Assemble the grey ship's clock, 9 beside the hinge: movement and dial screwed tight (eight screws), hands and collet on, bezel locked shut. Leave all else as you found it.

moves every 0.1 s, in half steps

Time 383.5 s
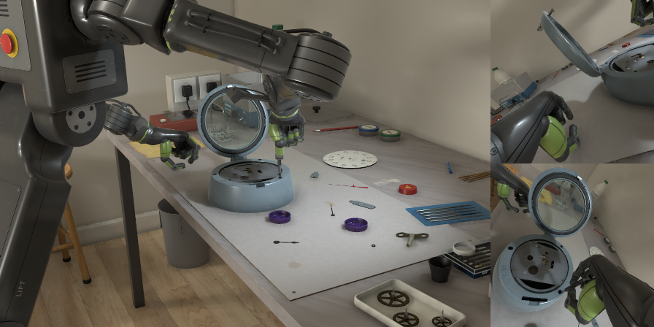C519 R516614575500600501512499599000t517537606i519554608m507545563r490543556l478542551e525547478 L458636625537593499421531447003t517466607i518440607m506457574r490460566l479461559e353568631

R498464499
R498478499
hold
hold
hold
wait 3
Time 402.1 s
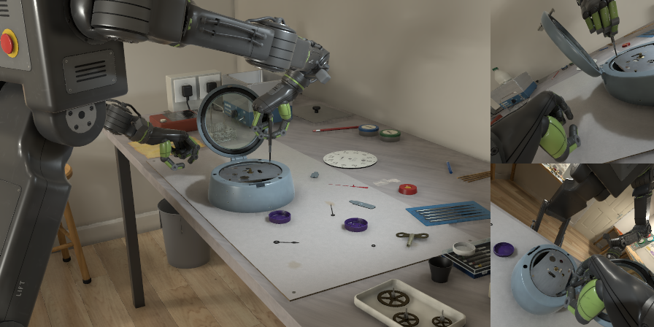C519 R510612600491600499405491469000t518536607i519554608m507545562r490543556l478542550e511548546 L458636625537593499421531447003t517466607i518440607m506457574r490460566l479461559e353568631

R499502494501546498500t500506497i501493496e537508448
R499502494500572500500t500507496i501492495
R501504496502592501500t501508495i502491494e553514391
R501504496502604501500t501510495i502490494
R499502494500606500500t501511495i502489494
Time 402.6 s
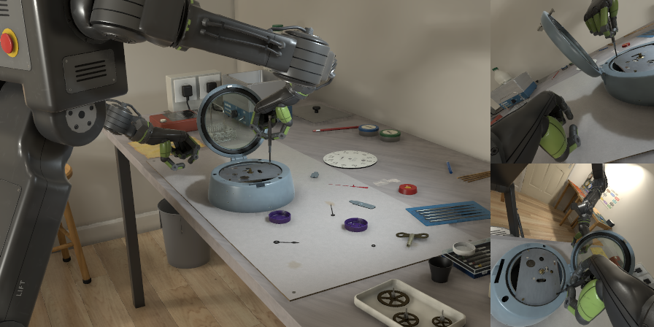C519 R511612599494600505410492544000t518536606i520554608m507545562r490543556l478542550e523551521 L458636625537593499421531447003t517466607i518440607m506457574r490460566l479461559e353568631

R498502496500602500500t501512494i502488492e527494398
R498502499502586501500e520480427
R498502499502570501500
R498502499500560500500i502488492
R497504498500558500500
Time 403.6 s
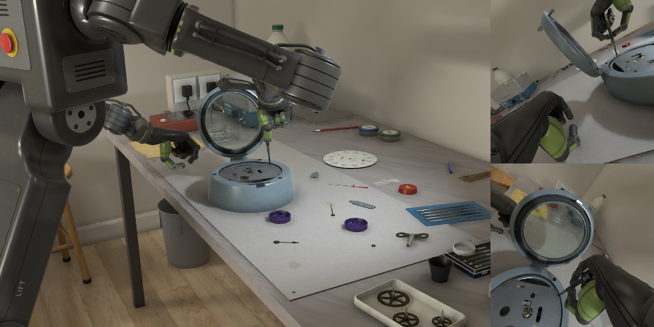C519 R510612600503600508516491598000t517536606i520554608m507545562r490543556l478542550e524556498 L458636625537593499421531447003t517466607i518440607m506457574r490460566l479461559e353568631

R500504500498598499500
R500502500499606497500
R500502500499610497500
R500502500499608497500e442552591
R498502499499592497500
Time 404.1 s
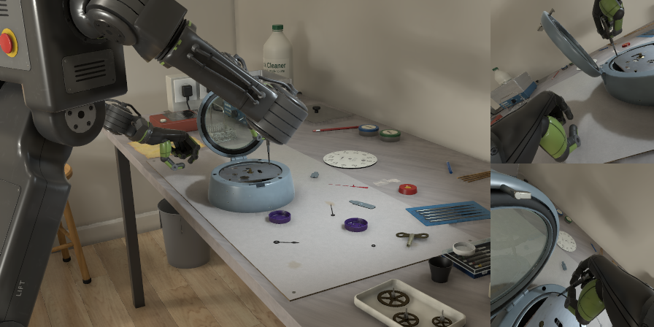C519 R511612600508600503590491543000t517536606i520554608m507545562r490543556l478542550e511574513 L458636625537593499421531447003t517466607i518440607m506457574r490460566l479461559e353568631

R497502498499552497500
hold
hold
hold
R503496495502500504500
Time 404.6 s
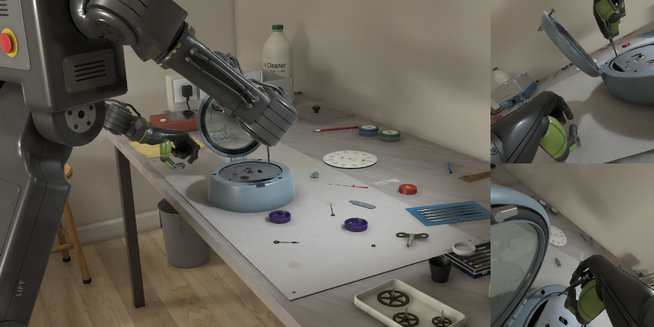C519 R511612600509600502595491530000t517536606i520554608m507545562r490543556l478542550e507576519 L458636625537593499421531447003t517466607i518440607m506457574r490460566l479461559e353568631

R506492494504494508500
R505490496503464507500t502510495i502489493
R501492498502434504500t502506497i501493495
R499496497502420501500t501506498i501493496e546462435
R499498497500416500500t501507497i502492495
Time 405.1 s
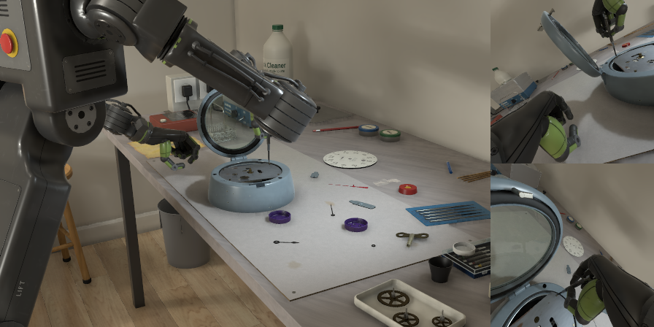C519 R511611600503600505570494571000t518536606i519554608m507545562r490543556l478542550e515571508 L458636625537593499421531447003t517466607i518440607m506457574r490460566l479461559e353568631

R500496500500416500500t501509496i502491495
R499496502502422501500t501510495i502490494
R500496500502452501500t501511494i500489492
Rt502512494i501488492
R498498499502496501500t502510495i501490493
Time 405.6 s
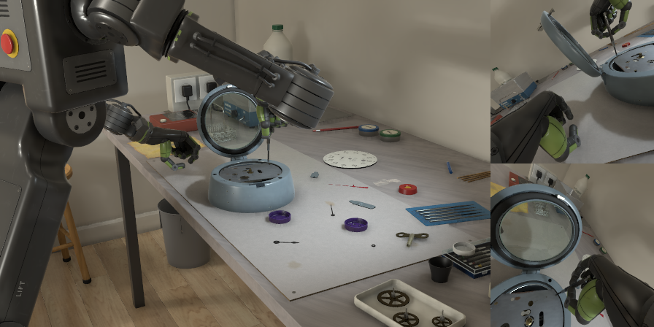C519 R511611600500600506532494595000t518536606i520554608m507545562r490543556l478542550e521563499 L458636625537593499421531447003t517466607i518440607m506457574r490460566l479461559e353568631

Rt501506497i500493495
Rt501505498i500494496
hold
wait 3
R497498501
hold
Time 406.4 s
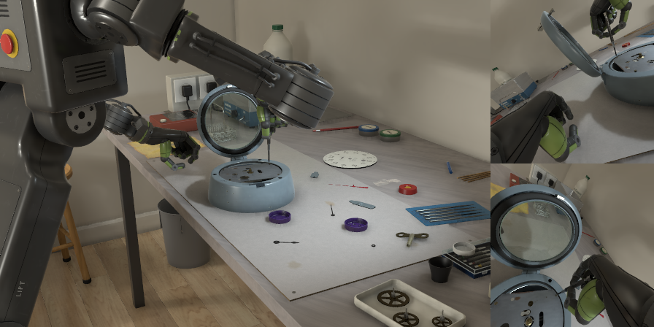C519 R511611600500600507532494595000t518536607i519554608m507545562r490543556l478542550e521563499 L458636625537593499421531447003t517466607i518440607m506457574r490460566l479461559e353568631

hold
R498498499
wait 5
R498498499502468497500
R497498498503436495500
R501496498503428495500t501506497
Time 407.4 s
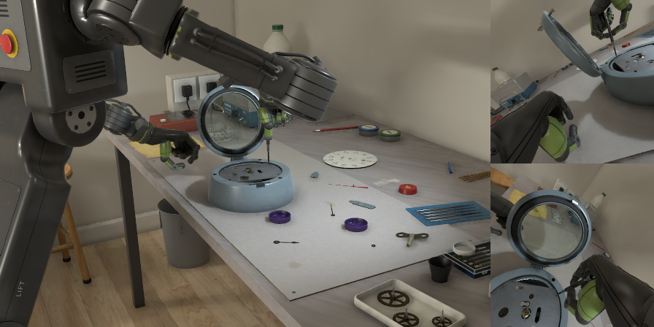C519 R511611600500600507502493600000t518536607i519554608m507545562r490543556l478542550e523560498 L458636625537593499421531447003t517466607i518440607m506457574r490460566l479461559e353568631

R500496500503430499500t501508496i501492495e519458515
R500496500502432501500t501510495i502491494
R500496500500434500500t501511494i502490493
R496496499502446501500t502512494i503489493
R496494499502472501500t502513493i502488492
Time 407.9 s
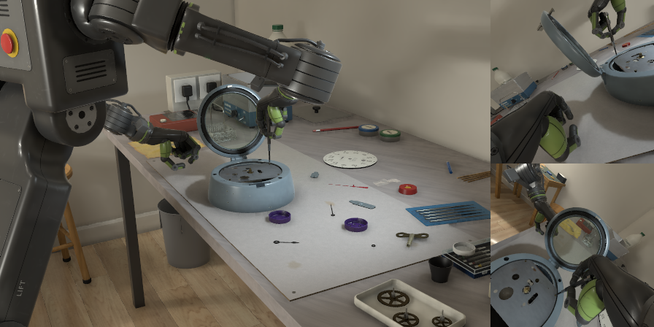C519 R511611600496600507450491586000t518536606i519554608m507545562r490543556l478542550e525554503 L458636625537593499421531447003t517466607i518440607m506457574r490460566l479461559e353568631

Rt502511494i502490493
R498498499t501507497i501493496
Rt501505498i501495497
hold
Rt501506497
hold
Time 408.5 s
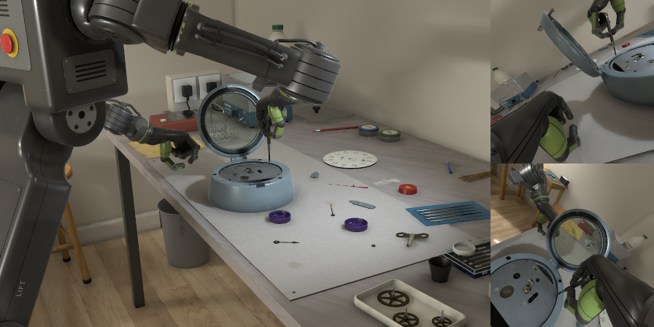C519 R511611600496600507449492585000t518536607i519554608m507545562r490543556l478542550e525554504 L458636625537593499421531447003t517466607i518440607m506457574r490460566l479461559e353568631

hold
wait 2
R499500497500494500500
R499502497500486500500
hold
hold
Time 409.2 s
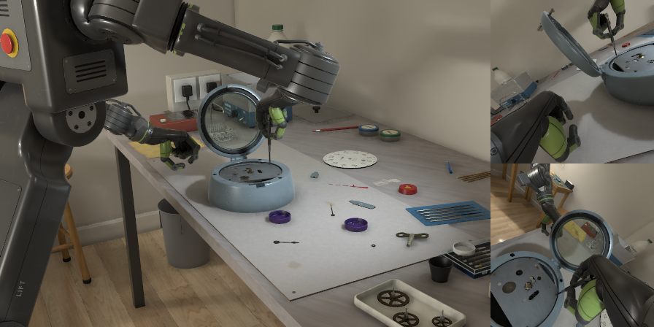C519 R511611600495600507443492582000t518536606i519554608m507545562r490543556l478542550e525555505 L458636625537593499421531447003t517466607i518440607m506457574r490460566l479461559e353568631

hold
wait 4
R498500499
hold
R497502498500508500500
R497502498500520500500
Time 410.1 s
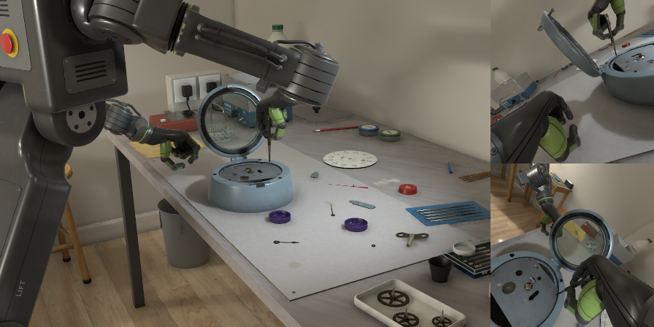C519 R511612600495600507445492583000t518536606i519554608m507545562r490543556l478542550e525555504 L458636625537593499421531447003t517466607i518440607m506457574r490460566l479461559e353568631

R499502497501542498500
R499502497498560499500t501507497i502493496e499504468
R498502496500568500500t501509496i502491495e486532471
R497502498500572500500t501510495i502490494e469564474
R498502499500576500500t501511495i501489493e455582489
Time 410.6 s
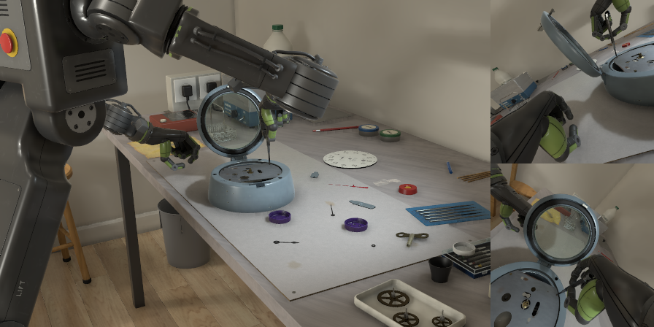C519 R511612600499600508495492600000t518536606i520554608m507545562r490543556l478542550e522561497 L458636625537593499421531447003t517466607i518440607m506457574r490460566l479461559e353568631

R501502498501588498500t502512494i502488492
R501502498499598497500
R501502498499600497500
R501502498498602499500
R499502497498602499500
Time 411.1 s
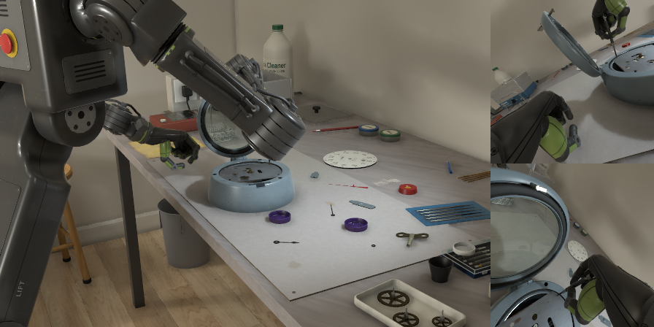C519 R512612600506600506573492568000t518536606i519554608m507545562r490543556l478542550e508579506 L458636625537593499421531447003t517466607i518440607m506457574r490460566l479461559e353568631

R497502498498592499500
R497502498499556497500
hold
hold
R501502496
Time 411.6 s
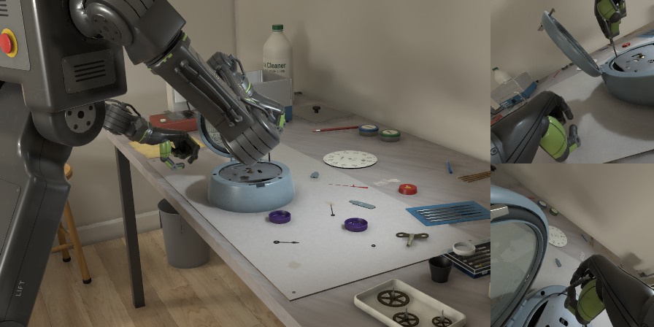C519 R511612600508600503595491530000t518536606i519554608m507545562r490543556l478542550e499584517 L458636625537593499421531447003t517466607i518440607m506457574r490460566l479461559e353568631

R501500496
R499496497497500501500
R500490500497490501500
R500490500500452500500t501508496i502491495e536480461
R501492498500414500500t500505498i501494497e560466425
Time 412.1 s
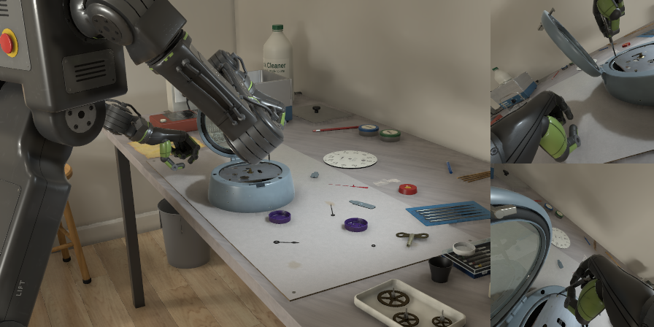C519 R511611600508600503589491544000t518536606i519554608m507545562r490543556l478542550e503583514 L458636625537593499421531447003t517466607i518440607m506457574r490460566l479461559e353568631

R501496496500398500500t500506497i501494496e564454415
R499498497502394501500t501507497i501492495
R498498499501396503500t502509496i502491494
R498496499501402503500t501511495i501490493
R500494500502412501500t502512494i500489492
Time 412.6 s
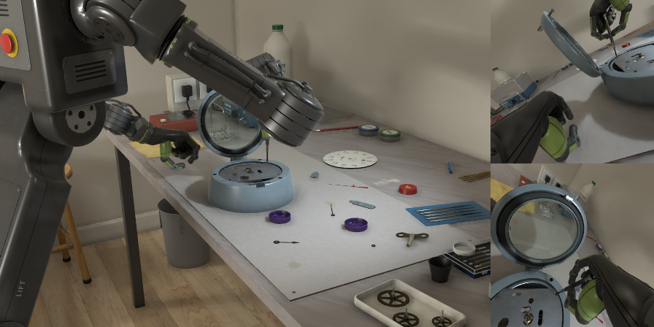C519 R511611600502600507516493598000t518536607i523553608m507545562r490543556l478542550e518568497 L458636625537593499421531447003t517466607i518440607m506457574r490460566l479461559e353568631

R502494501503418502500t502512493i499488492
R500496500502420501500
R500496500502422501500i503488492
R497496501502422501500
R497496501502414501500
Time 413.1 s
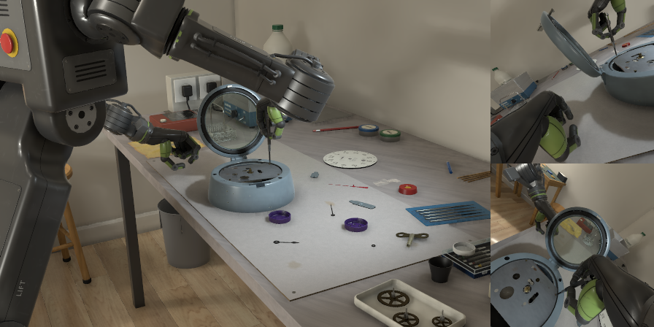C519 R511611600496600507445493583000t518536607i519554608m507545562r490543556l478542550e522561504 L458636625537593499421531447003t517466607i518440607m506457574r490460566l479461559e353568631

R497496501502404501500
R494496501502396501500
R493496500500394500500e473466626
R494496498498394499500
R497496498499394497500
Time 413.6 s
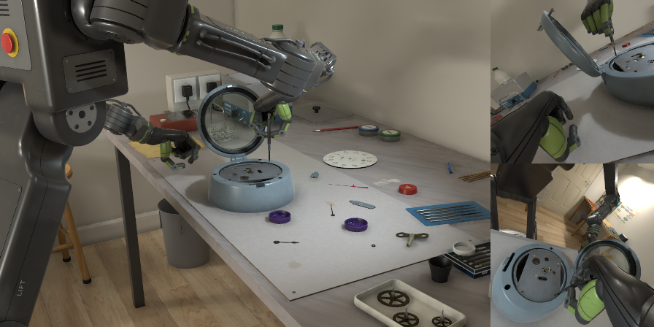C519 R510611600491600501400491504000t518536607i519554608m507545562r490543556l478542550e516555533 L458636625537593499421531447003t517466607i518440607m506457574r490460566l479461559e353568631

R498496496500418500500
R498494496498460499500
Rt501511494i502490493
Rt501509495i502491494
Rt501505497i501494496r500500499
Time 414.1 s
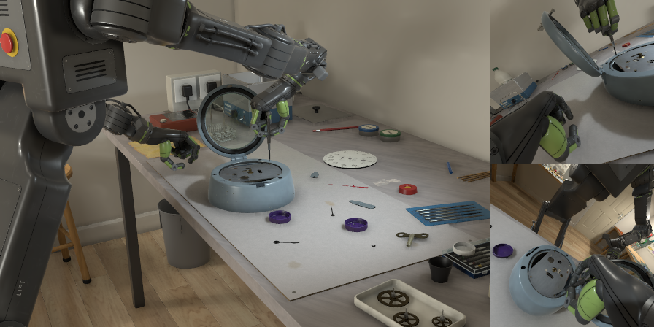C519 R510611600492600497406491467000t518536607i520554608m507545562r490543556l478542550e509551546 L458636625537593499421531447003t517466607i518440607m506457574r490460566l479461559e353568631

hold
hold
R499498497i501495497
hold
hold
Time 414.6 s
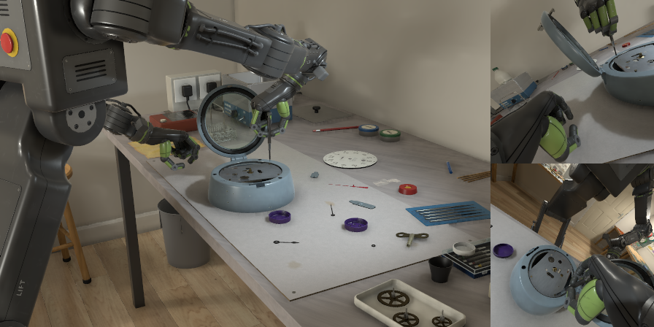C519 R510611600492600497406492467000t518536606i519553608m507545562r490543555l478542550e509551546 L458636625537593499421531447003t517466607i518440607m506457574r490460566l479461559e353568631

hold
hold
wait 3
R498502496500492500500
R496504495500486500500
R495502497500490500500
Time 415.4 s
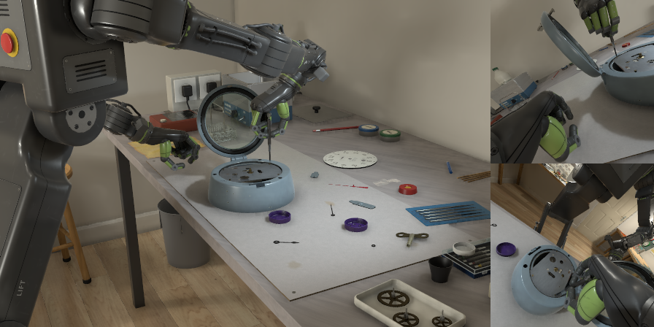C519 R510611600492600497408491462000t518536606i520553608m507545562r490543555l478542550e507551548 L458636625537593499421531447003t517466607i518440607m506457574r490460566l479461559e353568631

hold
hold
hold
hold
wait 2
R499498494
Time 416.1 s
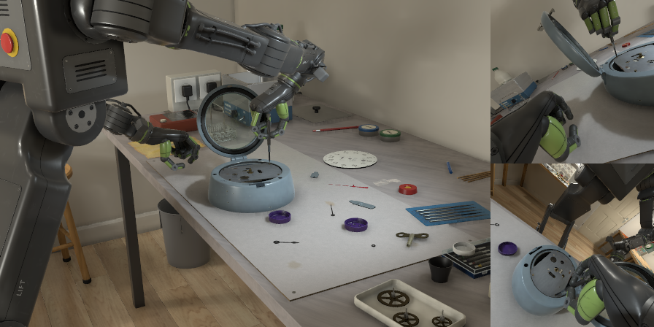C519 R509612600492600497408492461000t518536606i520553608m507545562r490543555l478542550e507551549 L458636625537593499421531447003t517466607i518440607m506457574r490460566l479461559e353568631

hold
hold
hold
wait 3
R498496499
hold
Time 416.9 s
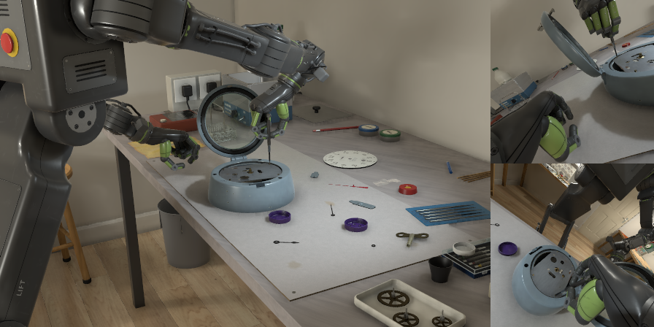C519 R510612600492600497408491461000t518536606i520553608m507545562r490543555l478542550e507551548 L458636625537593499421531447003t517466607i518440607m506457574r490460566l479461559e353568631

hold
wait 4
R499500497
R499502497
R498500496500508500500
R498502496500520500500
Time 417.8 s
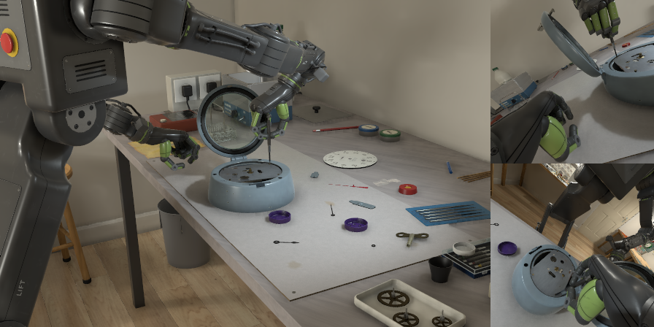C519 R509612600492600497407492463000t518536606i520554608m507545562r490543555l478542550e507551548 L458636625537593499421531447003t517466607i518440607m506457574r490460566l479461559e353568631

R501502496501544498500e537512452
R501502498501566498500t501507497i501493496
R502502497502582501500t501508497
R502502497502592501500t501510496i501491495
R502502497502596501500t501511495i501490494
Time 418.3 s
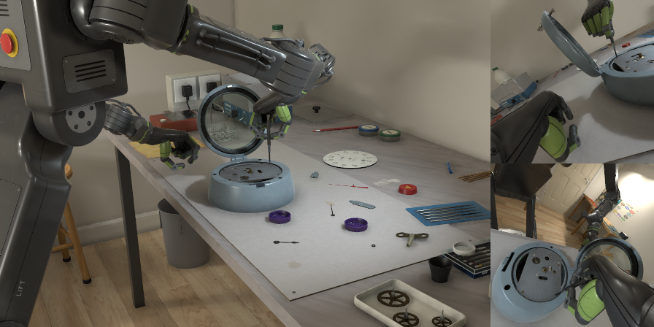C519 R510612600493600502403493524000t518536606i519554608m507545562r490543555l478542550e518557527 L458636625537593499421531447003t517466607i518440607m506457574r490460566l479461559e353568631

R502502497500596500500t502512494i502489493e526518392
R502502497500596500500t502513494
R502502497502594501500
R501504496502588501500
R498504496500582500500e491522448
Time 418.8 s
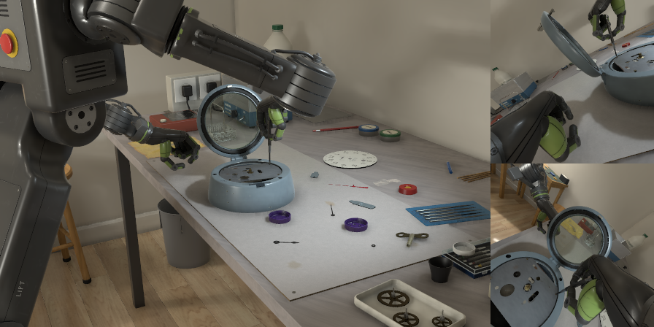C519 R511612600497600507456492589000t518536606i519554608m507545562r490543555l478542550e523559502 L458636625537593499421531447003t517466607i518440607m506457574r490460566l479461559e353568631

R497504498500580500500e470556463
R499504497500582500500e459568475
R499504497501586498500
R499504497501592498500
R499504497499596497500
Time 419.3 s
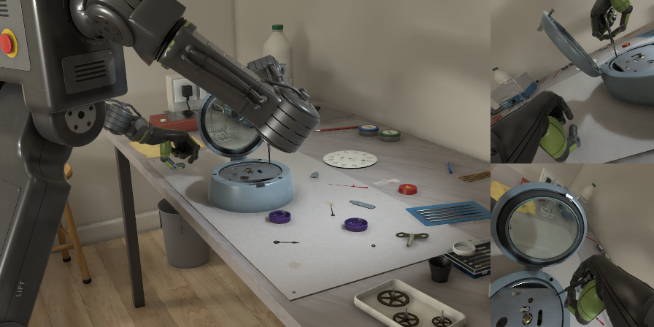C519 R512612600503600508531492595000t518536606i519554608m507545562r490543555l478542550e514574498 L458636625537593499421531447003t517466607i518440607m506457574r490460566l479461559e353568631

R499504497498598499500
R499504497498598499500
R498502496499598497500
R496502495499586497500
R498502496498550499500
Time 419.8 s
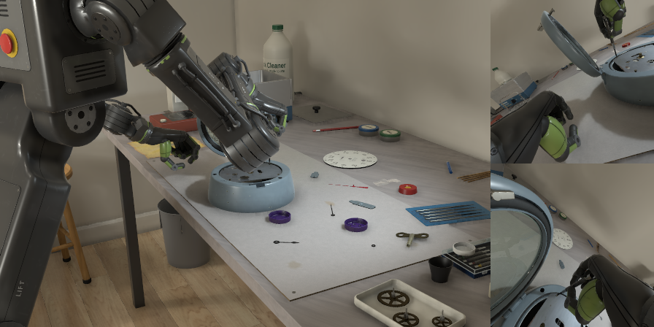C519 R512612599508600504593492537000t518536606i519554608m507545562r490543555l478542550e498587515 L458636625537593499421531447003t517466607i518440607m506457574r490460566l479461559e353568631

R499502497
hold
hold
R497496498499500497500e506494506
R496490499498492496500
